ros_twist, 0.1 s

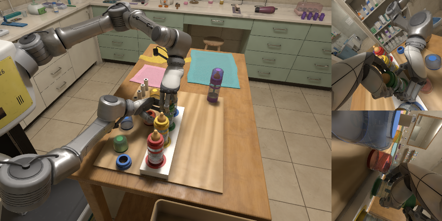R 665 238 931, 92 2 -39, -3 100 -1, 48, tips 13 19 134, 25 83 136, 6 82 135, -11 82 132. L 670 238 1008, 1 1 -100, -12 99 0, 47, tips 13 -18 134, 26 -81 136, 7 -82 135, -11 -47 60. Base. Camera 858 -357 1499, -24 73 -64, 94 33 2

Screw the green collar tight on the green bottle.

right_twist: {linear: {x: 0.000, y: 0.000, z: 0.000}, angular: {x: 0.00, y: 0.00, z: 0.00}}
right_gripper: {position: 0.033}
right_thumb: {thumb_x: 0.000, thumb_y: 0.000, thumb_z: 0.000}
right_index: {index_x: 0.000, index_y: 0.000, index_z: 0.000}
right_middle: {middle_x: 0.000, middle_y: 0.000, middle_z: 0.000}
right_ring: {ring_x: 0.000, ring_y: 0.000, ring_z: 0.000}
left_twist: {linear: {x: -0.002, y: 0.006, z: -0.003}, angular: {x: 0.05, y: -0.05, z: -1.93}}
left_gripper: {position: 0.033}
left_thumb: {thumb_x: 0.000, thumb_y: 0.000, thumb_z: 0.000}
left_index: {index_x: 0.000, index_y: 0.000, index_z: 0.000}
left_middle: {middle_x: 0.000, middle_y: 0.000, middle_z: 0.000}
left_ring: {ring_x: 0.000, ring_y: 0.000, ring_z: 0.000}
cmd_vel: {linear: {x: 0.000, y: 0.000}, angular: {z: 0.00}}
